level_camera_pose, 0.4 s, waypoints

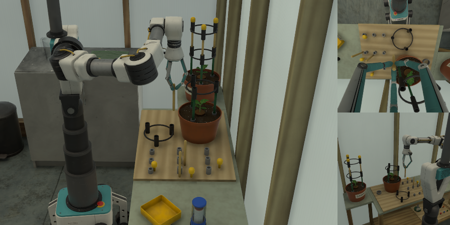R 27 944 1746, 0 100 0, 50 0 87, 6, tips 0 -9 198, 8 5 198, -9 5 198. Base. Camera 2074, 0 52 85, 100 0 0
R507736686500600500550500587006t500500500i500500500m500500500 B500500500

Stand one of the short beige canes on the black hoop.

R523709717500600500548500588013t500517494i478488490m522487489
